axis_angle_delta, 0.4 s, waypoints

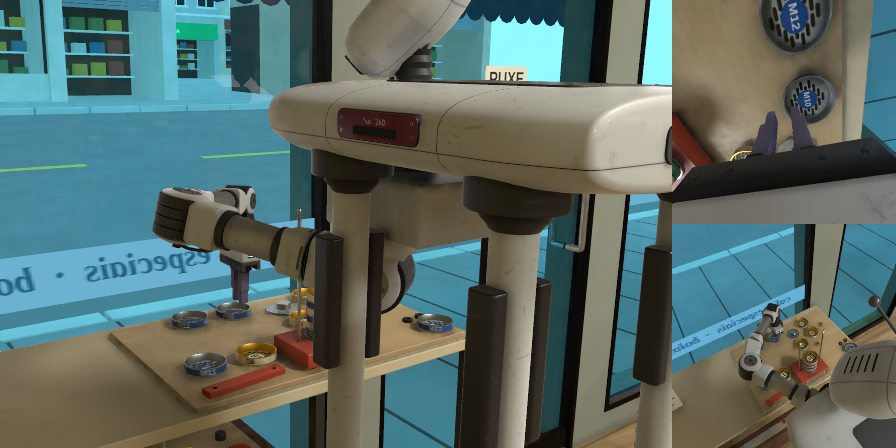R 802 -58 71, -1 0 -100, 100 0 -1, 20. Base. Camera -591 682 583, 79 -57 -21, -58 -81 1

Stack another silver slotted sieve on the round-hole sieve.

position: 0.2 -0.2 -3.5; rotation: -0.47 -0.88 0.02 0.1
base: 0.0 0.0 0.0
